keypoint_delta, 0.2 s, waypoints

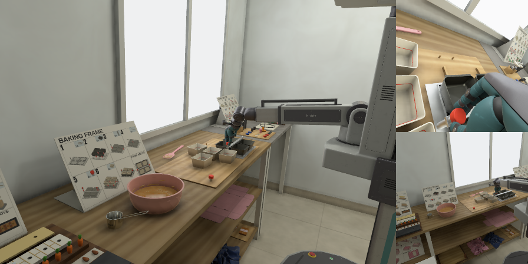R 209 478 1604, -1 100 -1, -21 1 98, 17, tips 14 31 122, 24 63 123, 7 63 123, -8 28 65, -17 31 56. Base. Camera 570, 1 25 97, 100 -4 0

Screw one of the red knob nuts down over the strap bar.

R499500499489500516515500487t504520492i498489498m499489496r500500499l501500501 B500500500
